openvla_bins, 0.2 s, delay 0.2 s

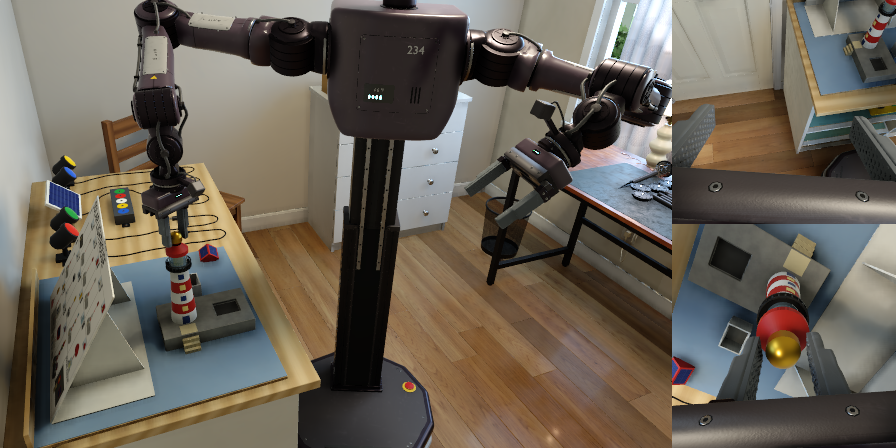R -346 27 1152, -5 87 50, -54 39 -75, 36. L 249 -34 879, -79 60 15, -19 -46 87, 110. Base. Camera 879, 5 -87 -50

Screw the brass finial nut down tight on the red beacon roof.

128 128 128 129 116 121 83 128 128 128 128 128 128 255 128 128 128
